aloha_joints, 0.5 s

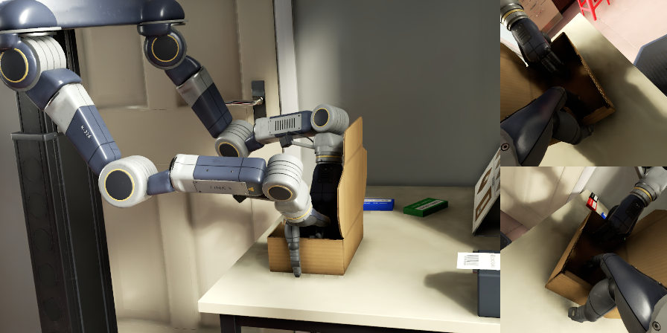R joints -11 43 -7 44 43 -82 -87, 527 22 16, 2 4 -100, -15 99 3, 74, tips 15 3 124, 24 91 125, 6 92 125, -10 40 67, -22 38 60. L joints 37 35 -47 76 44 -92 -65, 483 213 33, -7 27 -96, -24 93 28, 15, tips 17 -32 125, 24 -61 125, 4 -63 125, -10 -40 66, -22 -39 60. Torso joints 588. Base. Camera 1125 -1115 498, -52 83 -21, 85 51 -7
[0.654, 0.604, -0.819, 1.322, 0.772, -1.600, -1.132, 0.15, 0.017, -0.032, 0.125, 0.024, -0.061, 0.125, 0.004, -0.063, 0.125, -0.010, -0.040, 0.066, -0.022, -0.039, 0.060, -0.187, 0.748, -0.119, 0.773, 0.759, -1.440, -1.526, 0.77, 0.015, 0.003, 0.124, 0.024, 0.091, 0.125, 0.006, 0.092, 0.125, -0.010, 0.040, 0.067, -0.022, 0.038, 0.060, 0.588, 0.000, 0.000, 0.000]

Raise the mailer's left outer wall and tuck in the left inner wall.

[0.779, 0.534, -0.680, 1.291, 1.029, -1.591, -1.380, 0.00, 0.017, -0.040, 0.122, 0.023, -0.060, 0.124, 0.006, -0.062, 0.124, -0.010, -0.043, 0.062, -0.020, -0.039, 0.055, -0.192, 0.756, -0.125, 0.722, 0.740, -1.418, -1.522, 0.84, 0.015, 0.003, 0.124, 0.024, 0.090, 0.124, 0.005, 0.106, 0.126, -0.010, 0.040, 0.067, -0.023, 0.037, 0.060, 0.587, 0.000, 0.000, -0.001]
